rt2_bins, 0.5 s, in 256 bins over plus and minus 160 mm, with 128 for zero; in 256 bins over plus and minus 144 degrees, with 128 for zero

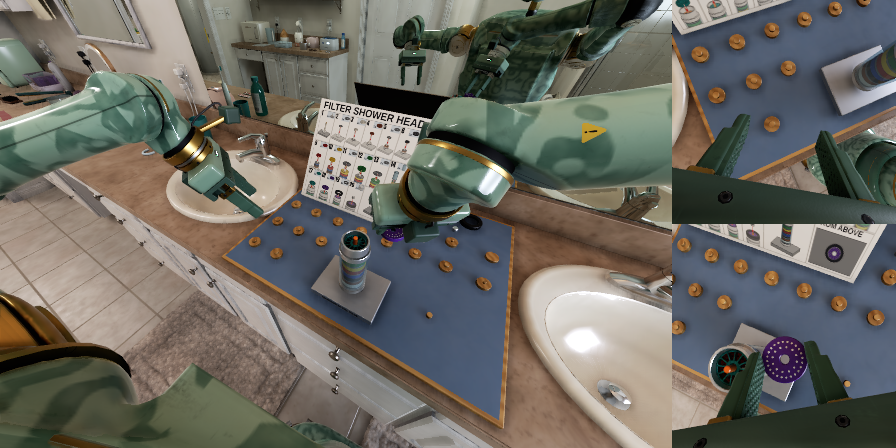R 442 55 218, 41 23 -88, 49 -87 0, 39. L 408 333 207, 35 -32 -88, -66 -75 1, 64. Base. Camera 157 34 494, 64 29 -71, 42 -91 0

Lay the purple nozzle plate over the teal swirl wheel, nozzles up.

0 108 169 124 128 128 131 172 128 128 128 128 128 128 107 128 128 128
